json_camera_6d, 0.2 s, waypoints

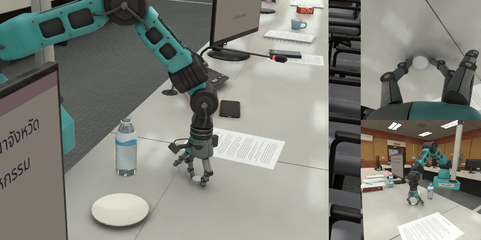R 48 156 1262, -5 92 38, -54 -35 77, 34, tips 0 -25 122, 19 84 111, 0 23 123, -19 84 111. Camera 650, 5 -92 -39
{"arm": {"position": [0.048, 0.156, 1.262], "rotation": [-0.840, 0.163, -0.517, -0.540, -0.346, 0.767], "gripper": 0.034, "thumb": [0.000, -0.025, 0.122], "index": [0.019, 0.084, 0.111], "middle": [0.000, 0.023, 0.123], "ring": [-0.019, 0.084, 0.111]}}

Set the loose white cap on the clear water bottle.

{"arm": {"position": [0.048, 0.156, 1.262], "rotation": [-0.840, 0.163, -0.517, -0.540, -0.347, 0.767], "gripper": 0.023, "thumb": [0.000, -0.020, 0.122], "index": [0.019, 0.087, 0.109], "middle": [0.000, 0.018, 0.123], "ring": [-0.019, 0.087, 0.109]}}
